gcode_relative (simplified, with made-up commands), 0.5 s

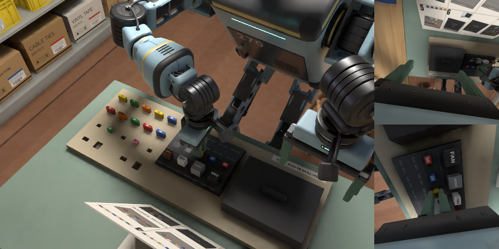R 502 38 62, 0 1 -100, 99 12 0, 12. L 555 332 285, 0 0 -100, 0 -100 0, 110. Camera 941 368 819, -49 -42 -76, -61 79 -3

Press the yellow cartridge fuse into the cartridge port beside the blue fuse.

T1 G91 G1 X-0.1 Y0.5 Z-17.0 A0.0 B0.0 C0.0 S0.0
T2 G91 G1 X0.0 Y-0.1 Z0.0
